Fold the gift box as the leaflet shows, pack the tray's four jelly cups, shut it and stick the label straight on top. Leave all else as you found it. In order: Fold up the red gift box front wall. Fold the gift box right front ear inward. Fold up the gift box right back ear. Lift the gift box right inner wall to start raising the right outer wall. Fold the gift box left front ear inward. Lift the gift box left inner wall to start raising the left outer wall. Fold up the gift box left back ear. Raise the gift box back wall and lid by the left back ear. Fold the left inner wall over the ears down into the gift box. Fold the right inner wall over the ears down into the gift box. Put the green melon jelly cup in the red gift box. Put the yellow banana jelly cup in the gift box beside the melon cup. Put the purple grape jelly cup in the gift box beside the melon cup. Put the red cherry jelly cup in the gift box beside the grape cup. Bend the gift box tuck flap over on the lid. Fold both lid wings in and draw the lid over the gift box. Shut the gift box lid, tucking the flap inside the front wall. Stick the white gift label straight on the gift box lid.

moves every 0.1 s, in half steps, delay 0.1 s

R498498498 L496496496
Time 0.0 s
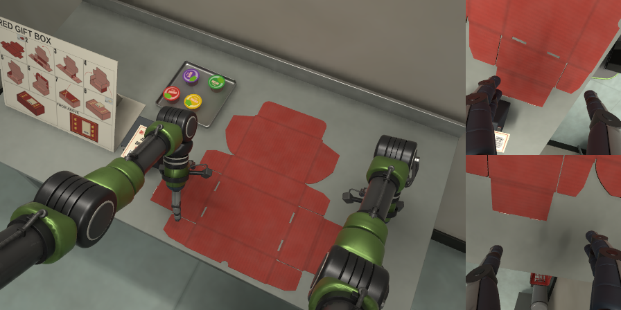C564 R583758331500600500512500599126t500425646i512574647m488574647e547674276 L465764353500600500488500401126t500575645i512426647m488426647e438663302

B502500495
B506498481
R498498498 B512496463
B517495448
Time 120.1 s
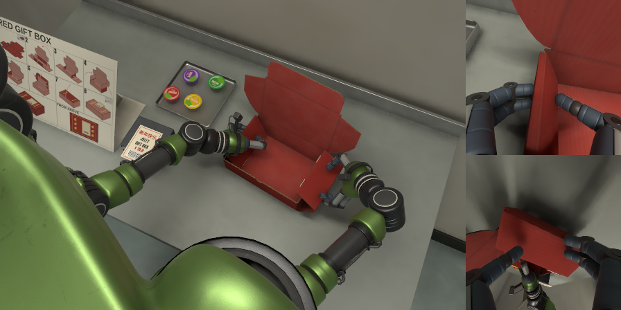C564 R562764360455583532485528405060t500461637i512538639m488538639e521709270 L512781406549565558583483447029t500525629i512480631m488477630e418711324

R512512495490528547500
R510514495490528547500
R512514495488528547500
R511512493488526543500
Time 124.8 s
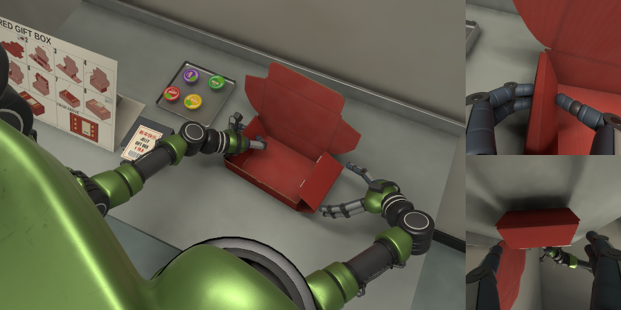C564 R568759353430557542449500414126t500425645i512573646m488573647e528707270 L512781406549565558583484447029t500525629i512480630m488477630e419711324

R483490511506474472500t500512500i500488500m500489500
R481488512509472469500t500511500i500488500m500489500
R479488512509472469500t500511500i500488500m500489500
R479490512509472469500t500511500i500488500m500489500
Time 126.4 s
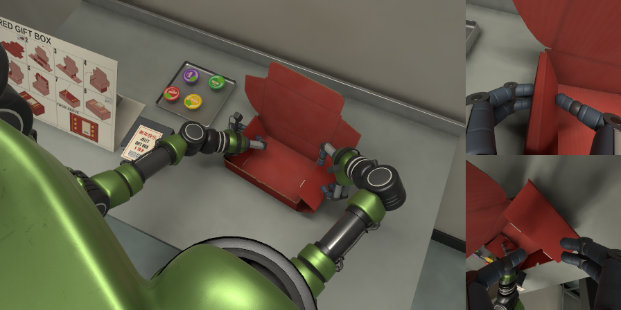C564 R556755361470593520528529408047t500467629i512531631m488532631e519709271 L512781406550565558583483447029t500525629i512480630m488477630e419711324

R486504521507472468500
R488506523509472469500
R488508521509472469500
R488508523509472469500
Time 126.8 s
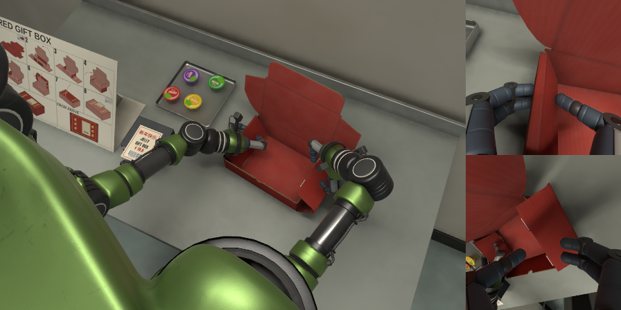C564 R554755364485597521549526417047t500467629i512531631m488532631e517709271 L512781406550565558583483447029t500525629i512480630m488477630e419711324

R488506523507472468500
R488506523507470468500
R488506523507470468500
R488508521509472469500
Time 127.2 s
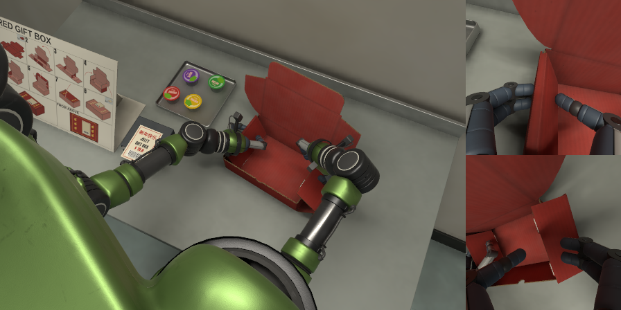C564 R552756368501597525568518429047t500467629i512531631m488532631e515709271 L512781406550565558583483447029t500525629i512480630m488477630e419711324

R488506523509472469500
R488508521509472471500
R490506517506480478500
R495504510503490488500
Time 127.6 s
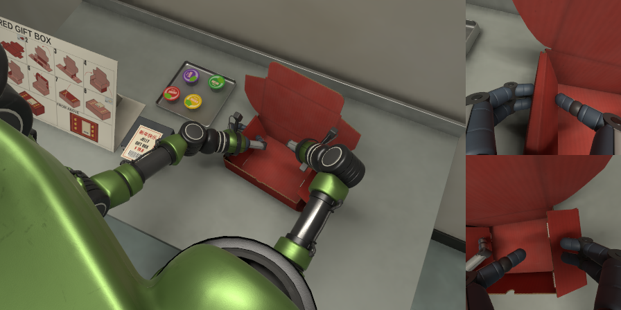C564 R550757372515594532582506443047t500467629i512531631m488532631e513710270 L512781406550565558583483447029t500525629i512480630m488477630e419711324

hold
hold
R498520502 Li500503500m500502500
R496538502 L499526490i500501500m500501500
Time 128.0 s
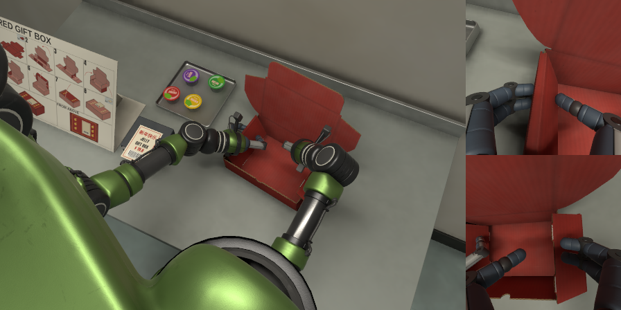C564 R550757373518592534585503447047t500467629i512531631m488532631e512710270 L512781406550565558583483447029t500525629i512480630m488477630e419711324

R494546501 L499518492499502490500t500501500i500499500m500499500
R496540502 L501510492t500502500i500498500m500498500
R498534502 L503500494501502490500t500503500i500497500m500497500
R498530502 L502492498505502492500i500498500
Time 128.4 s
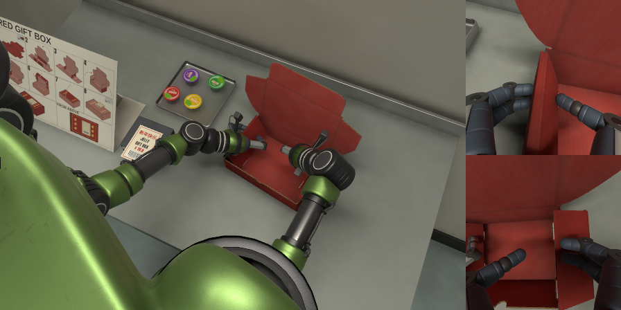C564 R549764373518593533585503447047t500467629i512531631m488532631e512710269 L512781405550566557583482448031t500526629i512478631m488476631e418711324

R498528500 L500490500
R498526498 Lt500501500
R503526494m500504503
R507524491m500507505 L500500498
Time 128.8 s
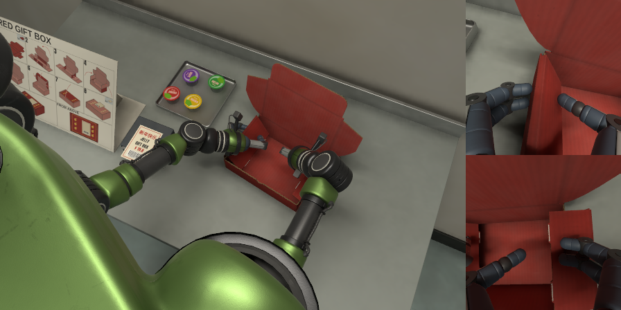C564 R549768373518592534585503447045t500467629i512531631m488527627e512710270 L513780406551564557583481447036t500528629i512476631m488474631e418711324

R509522487m500510507
R507520487m500513509
R507520487m500515510 Lt500499500
R507522487m500517511
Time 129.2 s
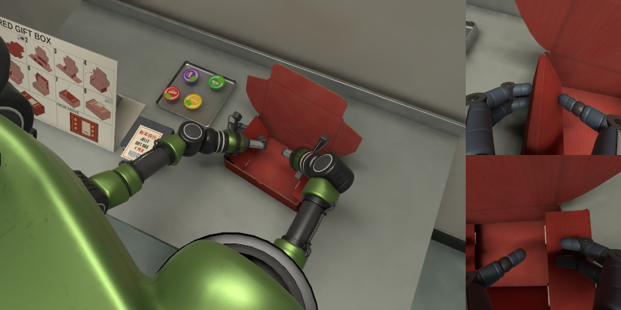C564 R550769373519592533585502447043t500467629i512531631m488523624e513710270 L513780405552563557583480447036t500529629i512476631m488474631e418711324

Rm500519511
Rm500521512
Rm500521510
Rm500523511
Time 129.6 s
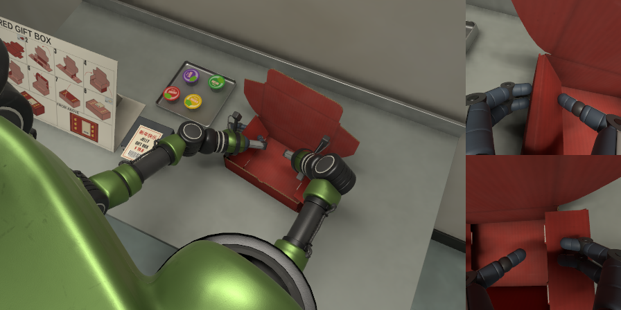C564 R551769372519593533584502447044t500467629i512531631m488526626e513710270 L513779405552563557582480447036t500528629i512476631m488474631e418711324

Rm500523510
Rm500524510 Lt500499499
hold
Rm500524509
Lt500499500
Rm500524508 Lt500501501i500504500m500504500
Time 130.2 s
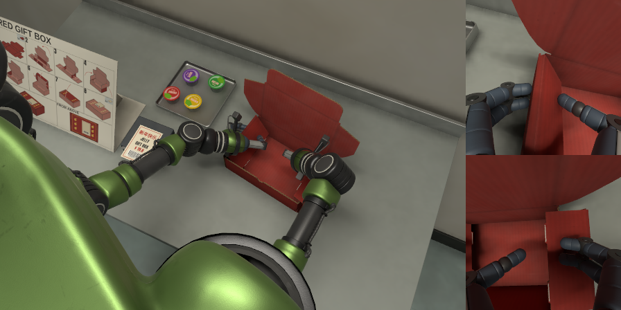C564 R551769372519593533584502446046t500467629i512531631m488529628e513710270 L513780405552563557582480447036t500528628i512476631m488474631e418711324

L498502502501504506500i500505500m500505500
Rm500523508 L496504504503506512500i500501500m500501500
L494506503504506518500t500490496i500506497m500505497
L493508505504504518500t500480490i500512493m500512494
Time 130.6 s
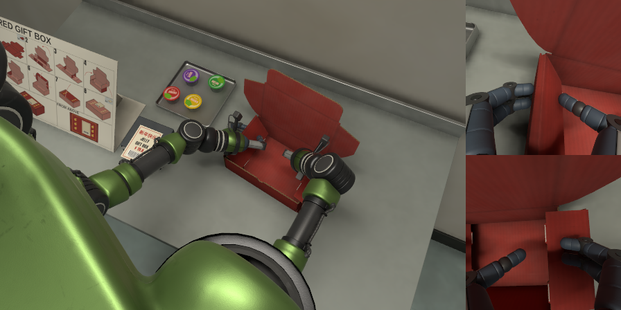C564 R551769372519593533584501446048t500467629i512531631m488532629e513710270 L512780406550565557582485445034t500529629i512479631m488476631e418711324

Rm500519508 L493508505504502518500t500475484i500517490m500517491
L493506505505500516500t500483489i500513493m500512494
Rm500518508 L496502504503500514500t500489496i500516494m500514495
Rm500516508 L496500504503500512500t500492500m500512497
